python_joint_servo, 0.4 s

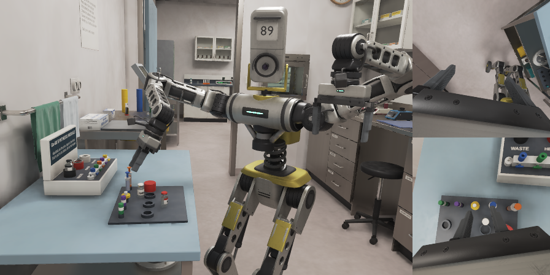R joints 115 43 -121 111 -110 72 96, 507 -224 927, 46 -21 -86, -41 -91 0, 39. L joints 5 120 15 104 124 -101 20, 325 396 1119, 0 0 -100, 0 -100 0, 110. Torso joints 356. Base. Camera 1135 682 1268, -72 -66 -21, -68 74 3
right.servo_j([2.005, 0.746, -2.118, 1.943, -1.913, 1.251, 1.683])
right.gripper.move(0.039)
left.servo_j([0.089, 2.089, 0.269, 1.818, 2.171, -1.758, 0.355])
left.gripper.move(0.110)
torso.move(0.356)
base.move(0.000, 0.000, 0.000)

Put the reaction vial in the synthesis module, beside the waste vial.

right.servo_j([1.931, 0.606, -2.085, 2.031, -1.975, 1.284, 1.867])
left.servo_j([0.090, 2.088, 0.269, 1.819, 2.171, -1.757, 0.355])
